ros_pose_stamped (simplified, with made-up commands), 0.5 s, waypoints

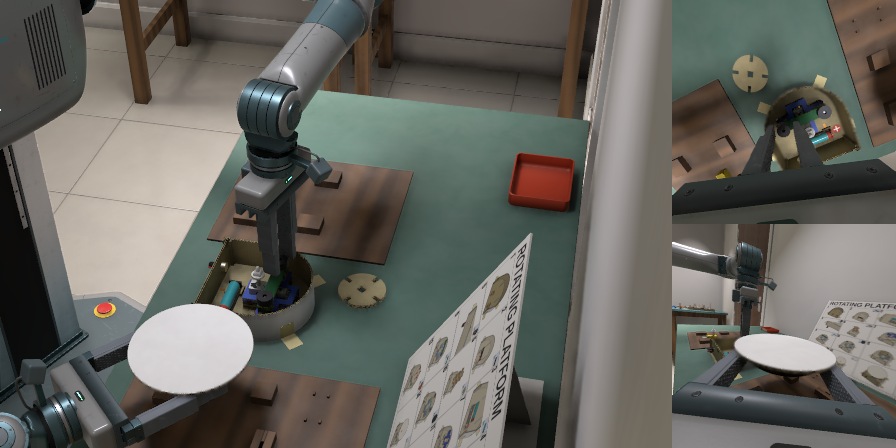R 657 -204 97, 31 95 0, 95 -31 0, 114. L 589 46 57, 0 0 -100, 13 -99 0, 33. Base. Camera 1410 -852 1093, -48 61 -63, 79 61 -2
right_pose: {position: {x: 0.6570, y: -0.2045, z: 0.0975}, orientation: {x: -0.571, y: -0.415, z: -0.572, w: 0.416}}
right_gripper: {position: 0.1142}
left_pose: {position: {x: 0.5893, y: 0.0462, z: 0.0567}, orientation: {x: 0.998, y: 0.065, z: 0.002, w: 0.002}}
left_gripper: {position: 0.0333}
base: {forward: 0.0000, left: 0.0000, turn_left: 0.000}

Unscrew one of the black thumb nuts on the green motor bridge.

right_pose: {position: {x: 0.6568, y: -0.2040, z: 0.0976}, orientation: {x: -0.571, y: -0.415, z: -0.572, w: 0.417}}
right_gripper: {position: 0.1116}
left_pose: {position: {x: 0.5892, y: 0.0466, z: 0.0557}, orientation: {x: 0.866, y: -0.500, z: 0.004, w: 0.000}}
left_gripper: {position: 0.0003}
